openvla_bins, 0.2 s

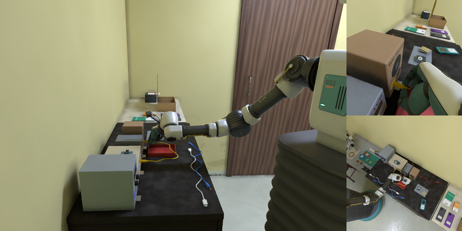R -131 149 1224, -50 84 23, -6 -29 95, 0, tips 17 35 106, 19 57 107, 7 44 68, -10 41 61, -22 40 55. Base. Camera 538, 1 -96 -30

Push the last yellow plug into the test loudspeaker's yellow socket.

129 127 127 128 128 128 34 128 125 129 127 131 128 128 128 131 128 128 128 128 128 126 128 128 128
